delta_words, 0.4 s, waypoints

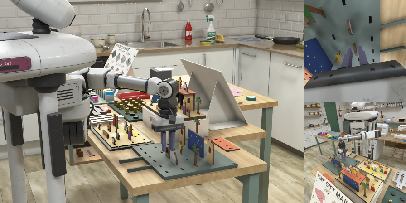R 51 582 1582, 0 100 -1, -93 -1 -37, 19. Base. Camera 1483, 0 25 97, 100 1 0

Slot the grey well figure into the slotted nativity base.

R left 1 down 18 tipaway 0 B500500500
